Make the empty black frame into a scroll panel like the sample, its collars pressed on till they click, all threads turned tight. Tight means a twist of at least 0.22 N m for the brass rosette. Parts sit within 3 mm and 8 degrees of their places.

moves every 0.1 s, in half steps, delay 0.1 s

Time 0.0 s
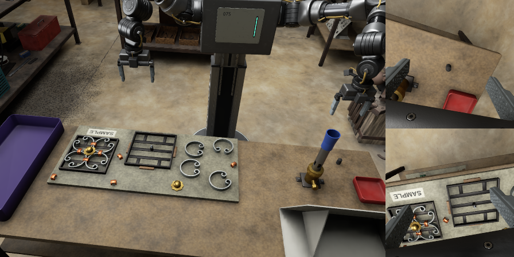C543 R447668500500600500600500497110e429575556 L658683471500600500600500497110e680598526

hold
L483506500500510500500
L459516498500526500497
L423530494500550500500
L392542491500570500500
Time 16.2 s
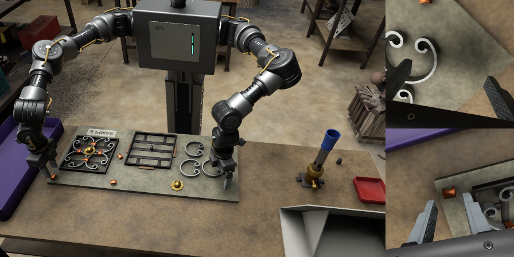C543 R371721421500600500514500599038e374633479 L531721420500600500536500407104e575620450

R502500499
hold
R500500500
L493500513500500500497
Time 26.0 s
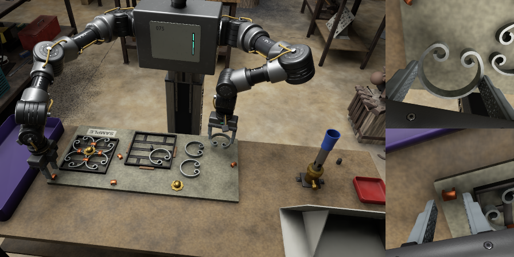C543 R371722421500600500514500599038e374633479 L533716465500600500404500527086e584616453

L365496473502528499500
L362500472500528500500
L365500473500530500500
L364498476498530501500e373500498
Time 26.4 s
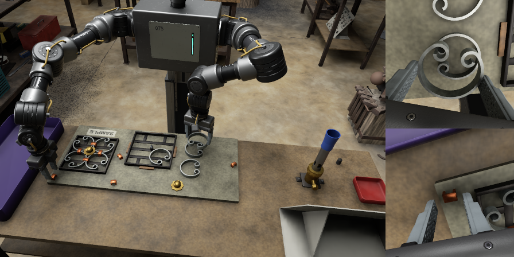C543 R370722421500600500514500599038e374633479 L508713460501600500410500544086e559613448

L363498474499530503500e376498508
L363498474499528503500
L365498473498528501500
L367498474498528501500
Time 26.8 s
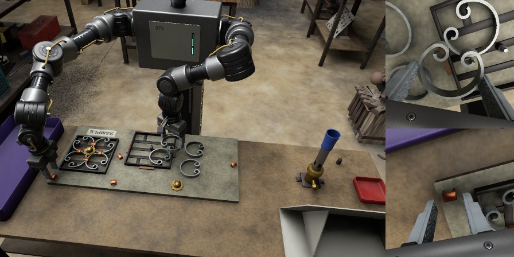C543 R371722421500600500514500599038e374633479 L484713456500600500419500559086e534614449

L383500479498524501500
L402502481498520501500
L429512485498516501500
L449522488498512501500
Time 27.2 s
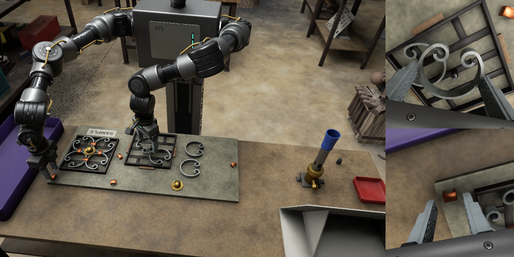C543 R370722421500600500514500599038e374633479 L457714452500600500432500573086e512616456

L472532494
L489534497
L499524498
hold
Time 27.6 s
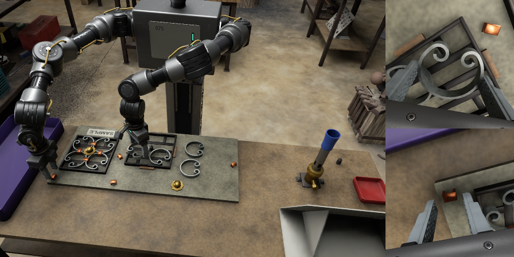C543 R371722421500600500514500599038e374633479 L450719450500600500436500577086e505621459

L503500501
hold
hold
hold
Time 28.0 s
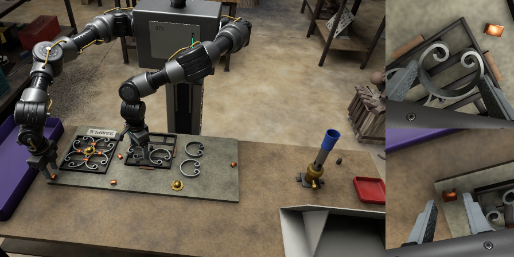C543 R371722421500600500514500599038e374633479 L450720450500600499436500577086e505622459

L500500500
L501504502
L501510502
L501516502
L500520500
L500520500
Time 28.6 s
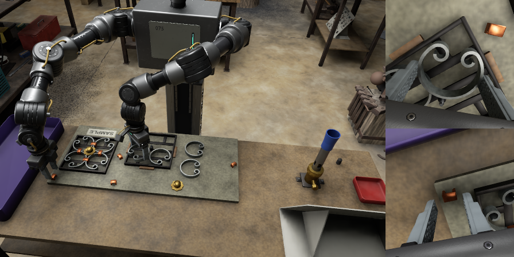C543 R371722421500600500514500599038e374633479 L450722450500600500436500577086e504623459

L500516500501500502500
L500510500
L500504500
hold
